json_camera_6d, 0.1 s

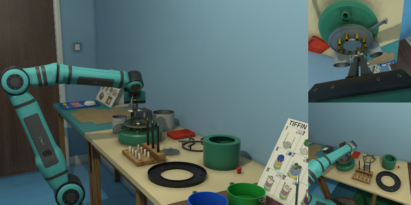R -103 34 1987, -2 63 78, -100 3 -5, 7. Camera 614, -2 -98 -20
{"arm": {"position": [-0.103, 0.034, 1.987], "rotation": [0.056, 0.775, -0.629, -0.998, 0.029, -0.053], "gripper": 0.007}}

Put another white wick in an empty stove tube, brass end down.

{"arm": {"position": [-0.092, 0.015, 2.047], "rotation": [0.055, 0.782, -0.620, -0.998, 0.030, -0.051], "gripper": 0.000}}
